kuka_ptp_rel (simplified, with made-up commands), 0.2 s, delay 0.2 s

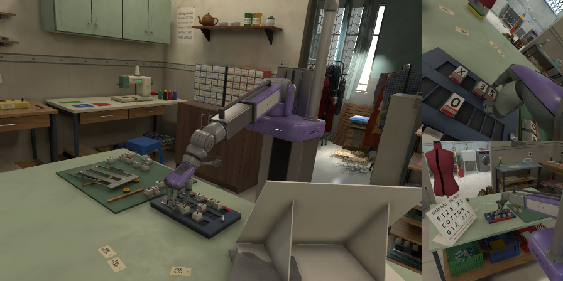R joints -13 77 188 -7 -41 11, 796 174 40, 0 0 -100, 100 10 0, 12, tips 15 26 122, 16 70 123, 7 34 78, -8 30 72, -18 31 64. Torso joints 668. Base. Camera 1357 857 518, -68 -68 -27, -72 69 8

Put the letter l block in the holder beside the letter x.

PTP_REL {A1 -0.01, A2 0.49, A3 -1.1, A4 0.06, A5 -0.49, A6 -0.08}
GRIP(13.3)
SET_middle({middle_x 0.0, middle_y 0.8, middle_z 1.3})
SET_ring({ring_x 0.3, ring_y -0.2, ring_z 1.8})
SET_little({little_x -0.7, little_y 0.7, little_z 1.8})
